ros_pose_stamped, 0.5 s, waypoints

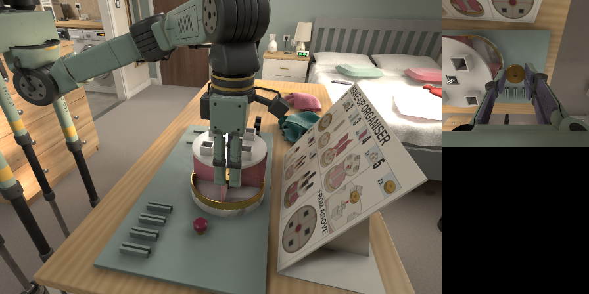R 805 -230 190, 1 0 -100, 1 -100 0, 35. Base. Camera 860 -587 458, -17 84 -52, 98 21 1
pose: {position: {x: 0.8054, y: -0.2299, z: 0.1904}, orientation: {x: -1.000, y: -0.003, z: -0.003, w: 0.000}}
gripper: {position: 0.0345}
base: {forward: 0.0000, left: 0.0000, turn_left: 0.000}

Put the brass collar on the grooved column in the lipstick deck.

pose: {position: {x: 0.7876, y: -0.1212, z: 0.2254}, orientation: {x: -1.000, y: -0.006, z: 0.003, w: 0.003}}
gripper: {position: 0.0014}
base: {forward: 0.0003, left: -0.0006, turn_left: -0.001}
